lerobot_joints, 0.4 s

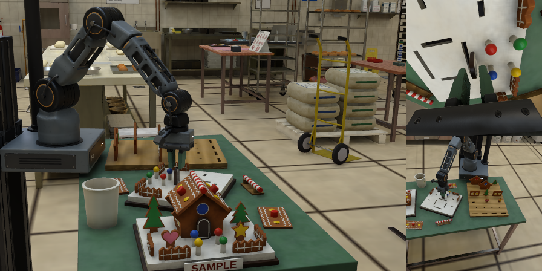R joints 28 35 102 0 43 78, 474 -218 92, 1 -1 -100, -96 28 -1, 19. Torso joints 539. Base. Camera 551 -1713 559, 0 97 -25, 100 0 1
{"j1.pos": 27.7, "j2.pos": 34.6, "j3.pos": 101.9, "j4.pos": -0.2, "j5.pos": 43.0, "j6.pos": 78.4, "grip.pos": 20, "t1.pos": 538.8, "forward.pos": 0.0, "left.pos": 0.0, "turn_left.pos": 0.0}

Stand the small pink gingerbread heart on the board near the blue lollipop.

{"j1.pos": 18.7, "j2.pos": 28.7, "j3.pos": 109.2, "j4.pos": -0.2, "j5.pos": 41.7, "j6.pos": 82.9, "grip.pos": 20, "t1.pos": 538.7, "forward.pos": 0.0, "left.pos": 0.0, "turn_left.pos": 0.0}
